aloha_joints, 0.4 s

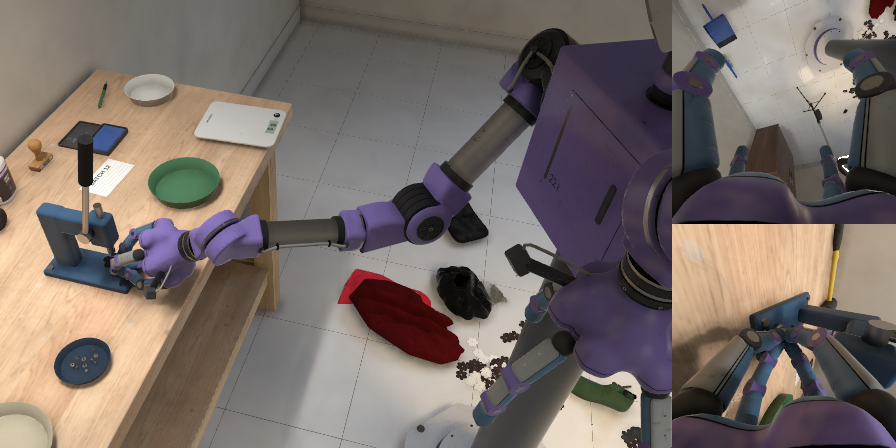R joints 35 -8 65 -24 -59 100, 878 -273 47, 76 -37 -53, 2 -80 60, 5, tips 0 -11 180, 12 1 180, 0 14 179, -14 0 179. L joints 24 140 127 -68 103 -99, 328 364 435, 0 0 -100, 0 -100 0, 195, tips 0 110 179, 110 0 179, 0 -110 179, -110 0 179. Camera 681 626 1007, -19 -69 -70, -97 22 4
[0.421, 2.436, 2.209, -1.194, 1.793, -1.732, 1.00, 0.000, 0.110, 0.179, 0.110, 0.000, 0.179, 0.000, -0.110, 0.179, -0.110, 0.000, 0.179, 0.611, -0.147, 1.126, -0.420, -1.031, 1.751, 0.03, 0.000, -0.011, 0.180, 0.012, 0.001, 0.180, 0.000, 0.014, 0.179, -0.014, 0.000, 0.179]

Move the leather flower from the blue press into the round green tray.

[0.421, 2.437, 2.209, -1.194, 1.793, -1.732, 1.00, 0.000, 0.110, 0.179, 0.110, 0.000, 0.179, 0.000, -0.110, 0.179, -0.110, 0.000, 0.179, 0.611, -0.146, 1.135, -0.413, -1.038, 1.746, 0.00, 0.000, -0.006, 0.177, 0.006, 0.000, 0.176, 0.000, 0.009, 0.176, -0.009, 0.000, 0.176]
